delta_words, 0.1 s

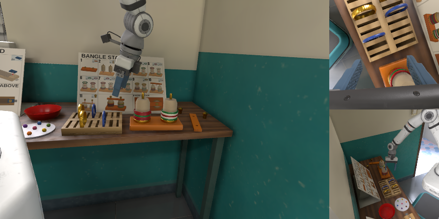R -149 138 620, -30 94 16, 7 -14 99, 77. Base. Camera 302, 2 32 95, 100 -7 0

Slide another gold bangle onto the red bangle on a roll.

R left 45 down 7 near 7 tipnear 1 ccw 3 tipright 9 B500500500
